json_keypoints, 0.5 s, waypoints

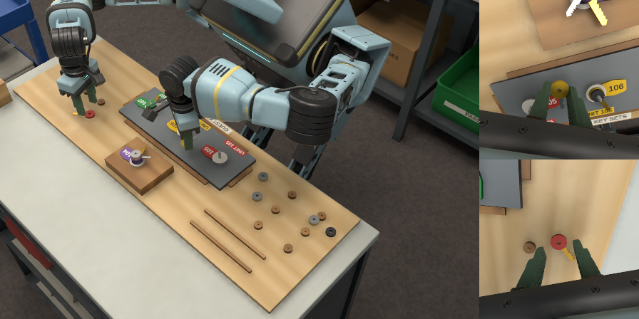R 534 -244 51, 0 0 -100, 94 33 0, 42. L 450 60 76, 1 0 -100, -46 -89 -1, 25. Base. Camera 1026 804 1097, -46 -45 -76, -70 72 0
{"right": {"points": [534.2, -245.0, 171.1, 504.9, -254.7, 51.1, 563.7, -234.2, 51.2]}, "left": {"points": [449.0, 59.9, 195.8, 439.5, 40.5, 75.6, 460.3, 80.4, 76.0]}, "base": [0.0, 0.0, 0.000]}

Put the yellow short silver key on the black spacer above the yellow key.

{"left": {"points": [411.3, 8.1, 197.4, 394.6, 0.5, 77.4, 428.7, 15.2, 77.5]}}
